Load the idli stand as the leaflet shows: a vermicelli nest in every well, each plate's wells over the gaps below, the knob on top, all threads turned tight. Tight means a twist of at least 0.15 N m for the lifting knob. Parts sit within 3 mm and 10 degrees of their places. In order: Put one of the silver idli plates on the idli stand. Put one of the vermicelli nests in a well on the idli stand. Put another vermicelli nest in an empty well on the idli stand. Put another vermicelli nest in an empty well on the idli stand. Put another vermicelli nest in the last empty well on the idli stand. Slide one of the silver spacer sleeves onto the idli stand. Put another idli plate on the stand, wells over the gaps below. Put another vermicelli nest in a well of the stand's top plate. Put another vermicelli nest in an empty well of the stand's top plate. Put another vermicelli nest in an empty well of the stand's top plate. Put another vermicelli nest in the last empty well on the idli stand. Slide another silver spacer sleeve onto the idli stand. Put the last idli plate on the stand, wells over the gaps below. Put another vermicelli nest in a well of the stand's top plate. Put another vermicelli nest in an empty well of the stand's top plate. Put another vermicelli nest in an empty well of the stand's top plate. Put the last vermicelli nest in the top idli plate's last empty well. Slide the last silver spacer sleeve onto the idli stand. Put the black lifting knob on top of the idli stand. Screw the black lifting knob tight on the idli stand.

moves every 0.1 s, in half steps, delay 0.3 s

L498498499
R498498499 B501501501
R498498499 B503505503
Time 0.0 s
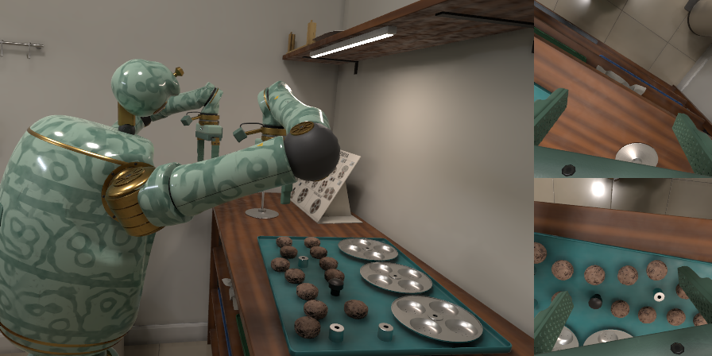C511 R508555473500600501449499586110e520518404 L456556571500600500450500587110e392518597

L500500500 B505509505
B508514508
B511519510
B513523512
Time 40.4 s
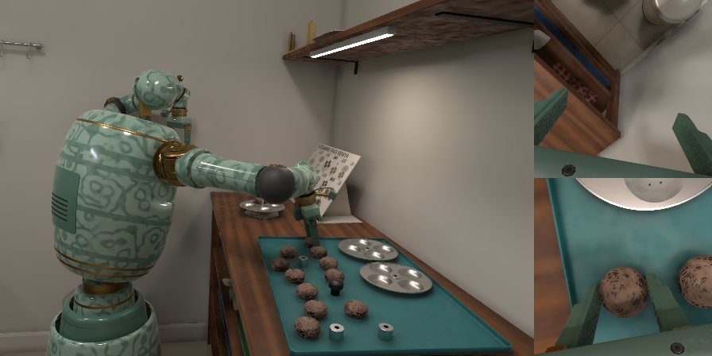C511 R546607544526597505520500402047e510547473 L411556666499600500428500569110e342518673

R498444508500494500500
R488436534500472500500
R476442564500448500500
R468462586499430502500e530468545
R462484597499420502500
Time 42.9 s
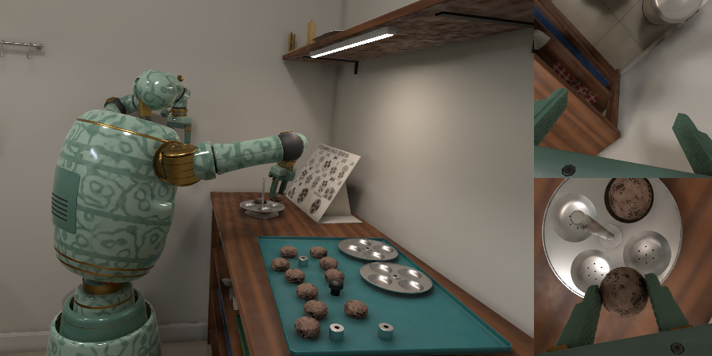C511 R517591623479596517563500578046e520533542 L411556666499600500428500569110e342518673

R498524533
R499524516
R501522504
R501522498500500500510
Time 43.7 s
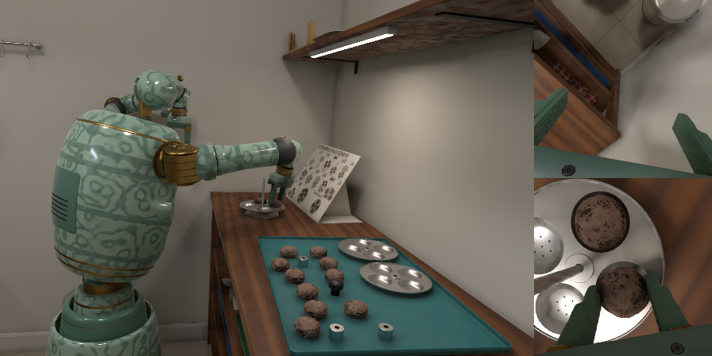C511 R517601634480597516564500577046e516539555 L411556666499600500428500569110e342518673

hold
R500474500
R500448494500502500510
R501438469500508500500
R504444439500518500500
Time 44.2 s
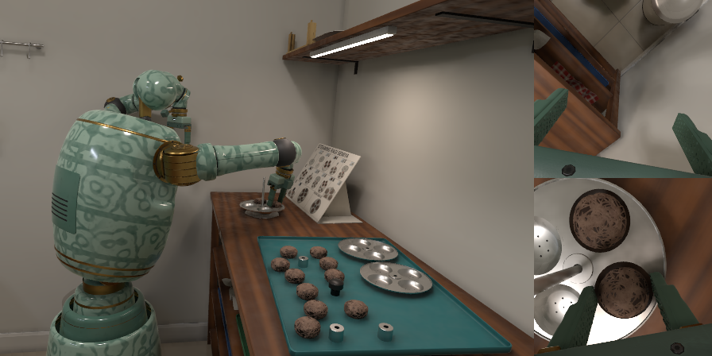C511 R517601634480597516564500577056e516539555 L411556666499600500428500569110e342518673

R508466412502526501500
R508488398499530502500
R508500392499534502500
R508500392499534502500
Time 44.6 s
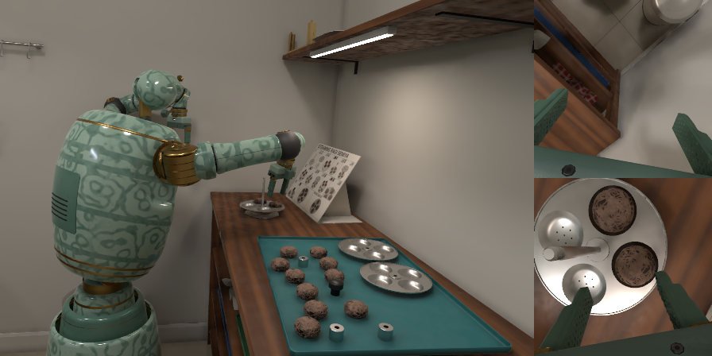C511 R517589626482597518570499571066e519533547 L411556666500600500428500569110e342518673

R506500391499532502500
R506500389498534501500e495506386
R506502389498534499500e486508387
R508500392498532499500
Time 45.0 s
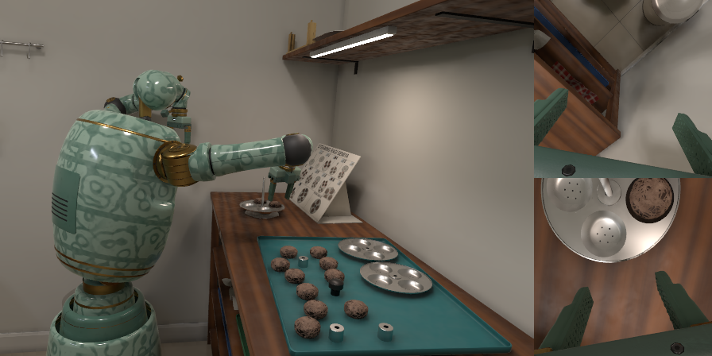C511 R519589603487596523585499552066e524532522 L411556666500600500428500569110e342519673

R508502390498534501500
R508502392498534501500
R506502389498534501500
R506500389499534502500
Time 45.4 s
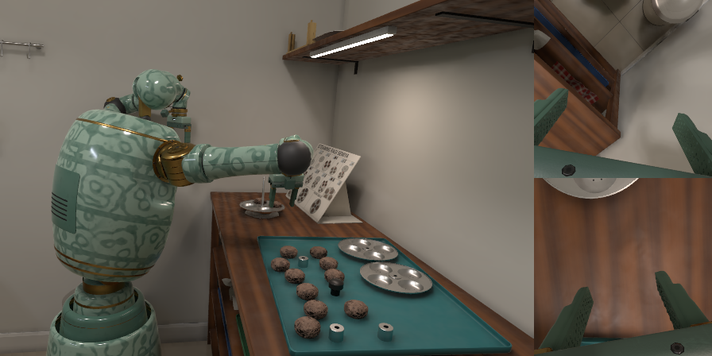C511 R521589581493596525595499530066e521534498 L411556666500600500428500569110e342518673

R508500390500534500500
R508502392498532499500
R508502392498534501500
R508502390498534501500e422560435
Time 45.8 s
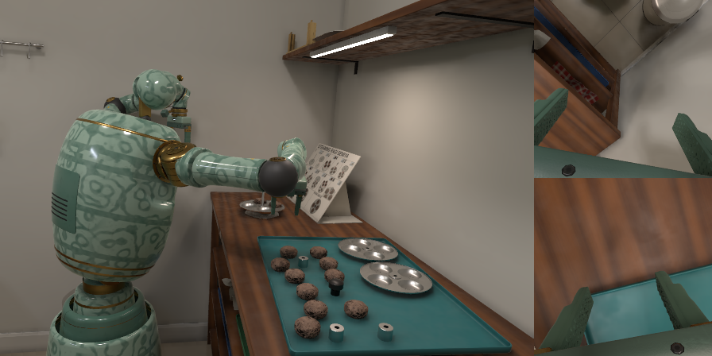C511 R523589558498596527600500505066e511543475 L411556666500600500428500569110e342518673

R508508392498534499500
R507520402498530499500
R504534430498520501500
R501542463498510501500
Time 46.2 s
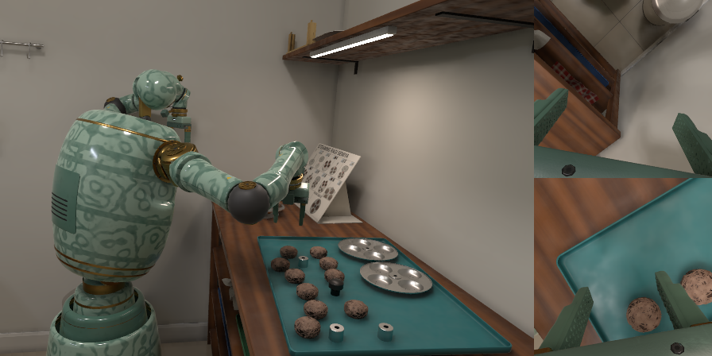C511 R524590535505596527598500481066e496555458 L411556666500600500428500569110e342518673

R500528487
R499510496
hold
hold
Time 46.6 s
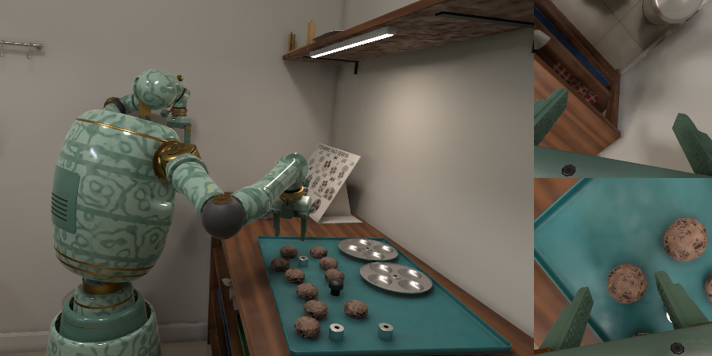C511 R525597523508596525595500469066e483562451 L411556666500600500428500569110e342518673

R500514500e501508504
R500528500e496510501
R500532500e492510498
R500528500498502499500e496508499
R500524500
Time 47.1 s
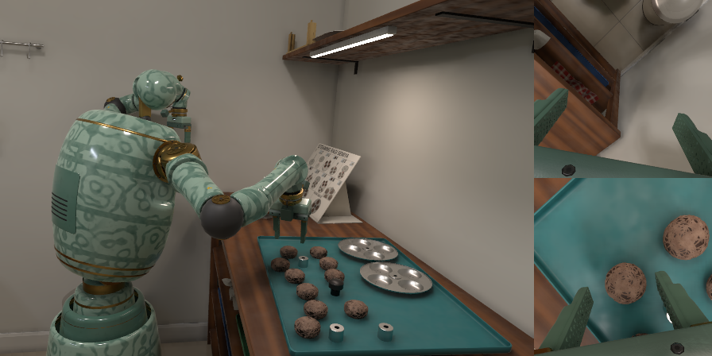C511 R525599522508597525595500469066e482563451 L411556666500600500428500569110e342518673

R498520499
hold
hold
R500500500
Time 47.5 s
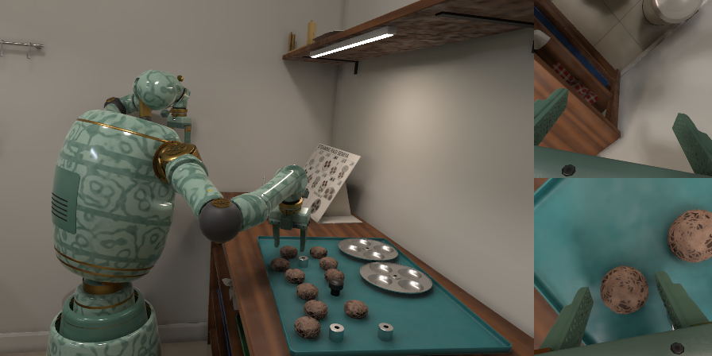C511 R526605523508597524595500468066e481564451 L411556666499600500428500569110e342518673

R500500500500500500477
hold
hold
hold
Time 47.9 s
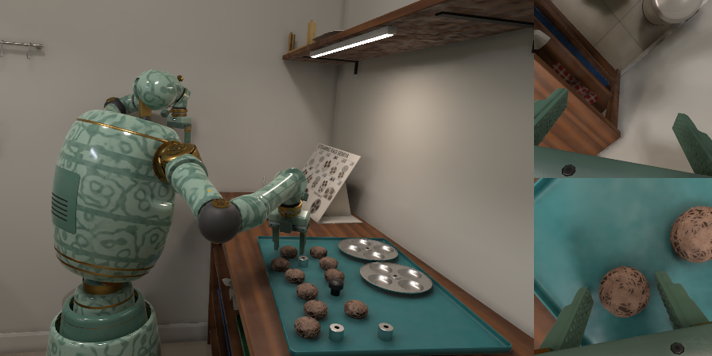C511 R525607523508597524595500468066e481564451 L411556666500600500428500569110e342518673

hold
hold
R499472502
R500446508
R493436538500502500500
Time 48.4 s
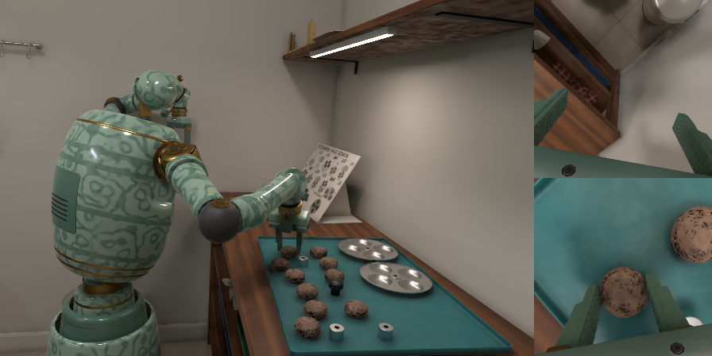C511 R525607523508597524595500468046e481564451 L411556666499600500428500569110e342518673

R489444572e569474535
R488464597500504500500e585464551
R484484608502504501500e586452561
R480494613502504501500
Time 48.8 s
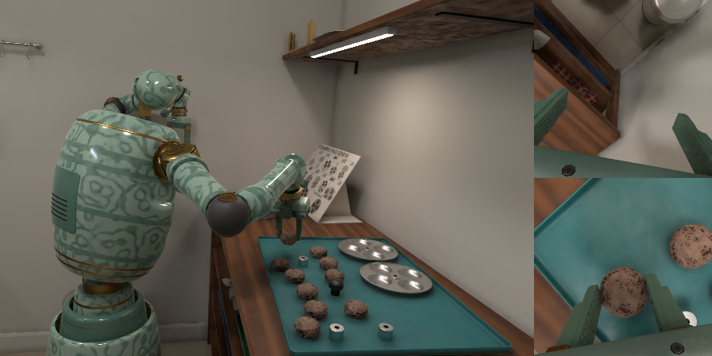C511 R525596528509597524594500467046e485561452 L411556666500600500428500569110e342518673

R480496615502506499500
R476496614
R470496612502504501500
R465496610504506501500e552438610
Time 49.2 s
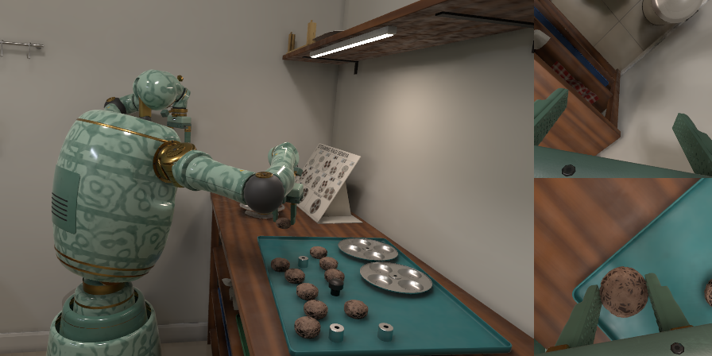C511 R521593551509597523593499464046e504551465 L411556666499600500428499569110e342518673

R459496609e539442618
R455496608502504499500
R452498604502504501500
R448496603502506501500
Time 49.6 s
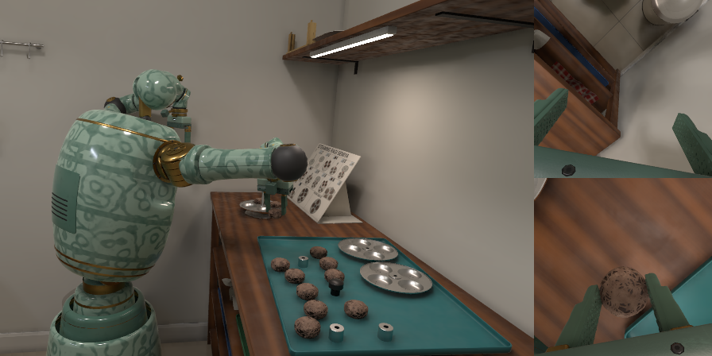C511 R515592575510597523592500460046e518536488 L411556666499600500428499569110e342518673

R445496600
R442496602502504499500
R443496598504504501500e482488616
R453496580504504501500e479488592
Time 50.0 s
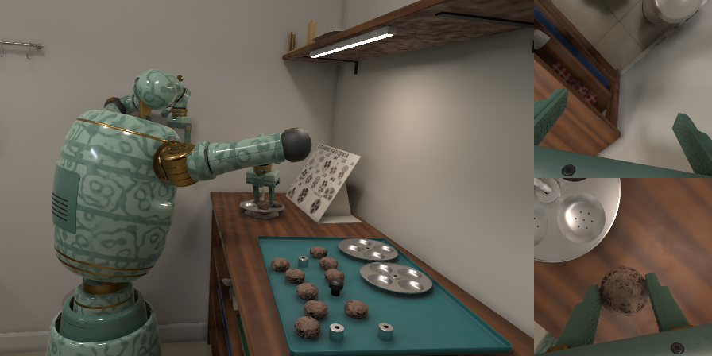C511 R504591597511597522590499457046e523528514 L411556666499600500428499569110e342518673

R464496558
R480498532502502501500
hold
hold
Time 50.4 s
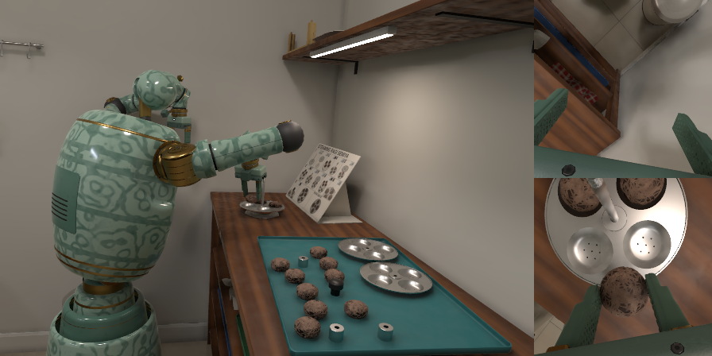C511 R494591615512597523589500455046e519525538 L411556666499600500428500569110e342518673

hold
R501506519
R500516540
R500524550501500498500
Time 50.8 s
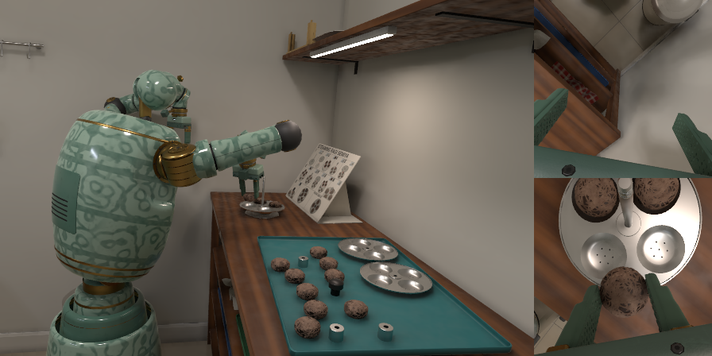C511 R492591618512597523589500454046e518525542 L411556666499600500428500569110e342518673

R499526546
R499524531
R500524515
R499524504
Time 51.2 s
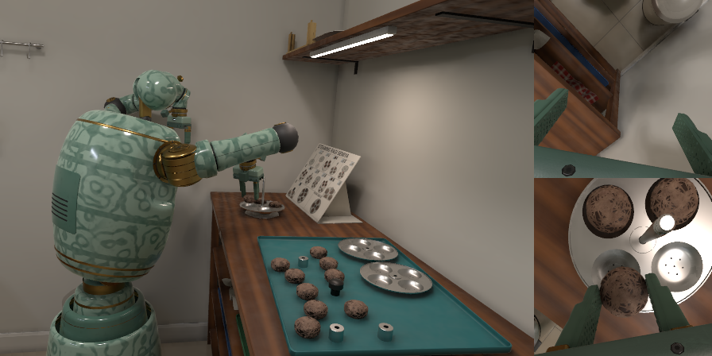C511 R492595626512597523589500454046e516527549 L411556666499600500428500569110e342519673

R498522499500500500510
R500512500
R501504498
hold
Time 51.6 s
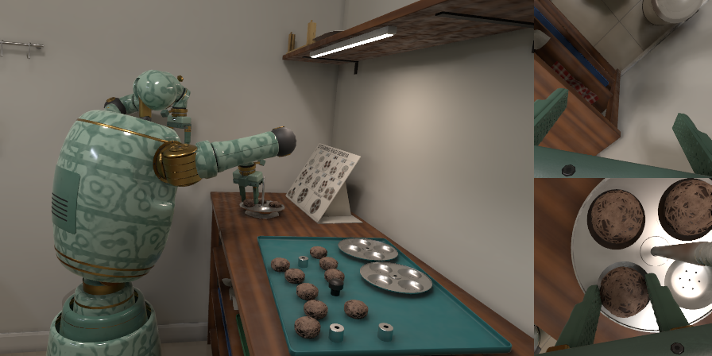C511 R492600629512597523589500454046e515530553 L411556666499600500428500569110e342518673

hold
hold
R500472500
R502448494500500500510
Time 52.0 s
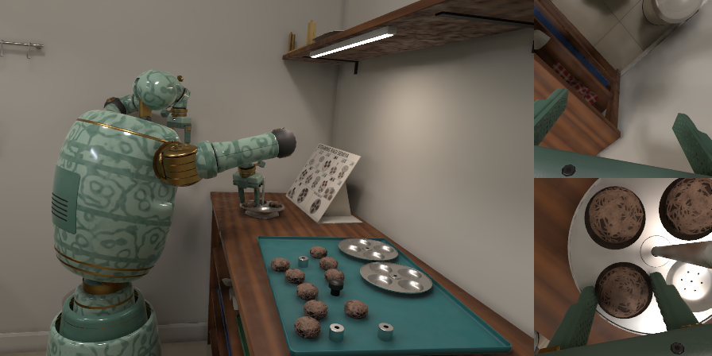C511 R492601629512597523589500454056e515531553 L411556666499600500428500569110e342518673

R516438469
R531446438
R544466415500502500500
R550488404499504502500
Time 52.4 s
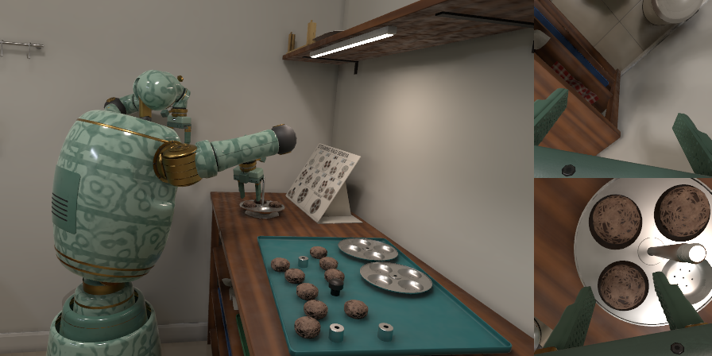C511 R493594628512597523589500454066e515528552 L411556666500600500428500569110e342519673

R553500401
R554502397498502499500
R554502397498504499500
R553502399e499516387
